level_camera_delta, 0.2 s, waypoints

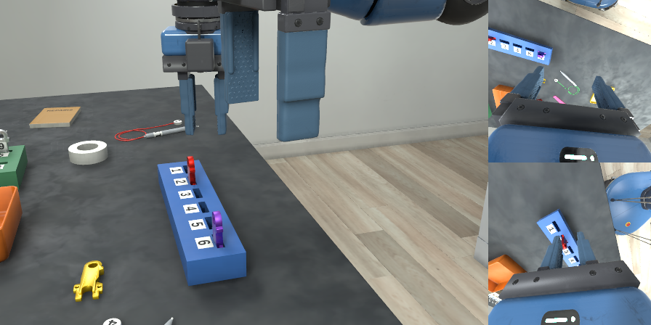R -53 210 656, 0 100 0, 100 0 -1, 31. L 16 108 388, 0 100 0, 37 0 -93, 94. Camera 310, -1 38 93, 100 1 0

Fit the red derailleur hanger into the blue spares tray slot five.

R486505482500479500500 L500500500
